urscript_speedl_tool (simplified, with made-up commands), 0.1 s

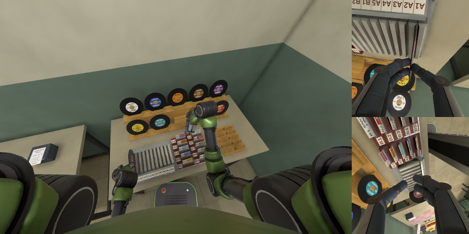R 72 651 340, -27 93 -26, 10 -24 -97, 12, tips 0 -15 145, 12 14 147, -12 14 147. L -293 794 160, -2 86 51, -97 11 -22, 0, tips 0 8 144, 12 -6 146, -12 -6 146. Base. Camera 975, 0 83 56, 100 0 0

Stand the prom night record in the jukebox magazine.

right: speedl(in_tool([0.000, 0.000, 0.000, 0.00, 0.00, 0.00]), a=5)
right: rq_move(232)
right: set_thumb([0.000, 0.000, 0.000])
right: set_index([0.000, 0.000, 0.000])
right: set_middle([0.000, 0.000, 0.000])
left: speedl(in_tool([0.000, 0.000, 0.000, 0.00, 0.00, 0.00]), a=5)
left: rq_move(255)
left: set_thumb([0.000, 0.000, 0.000])
left: set_index([0.000, 0.000, 0.000])
left: set_middle([0.000, 0.000, 0.000])
set_base([0.000, 0.000, 0.00])
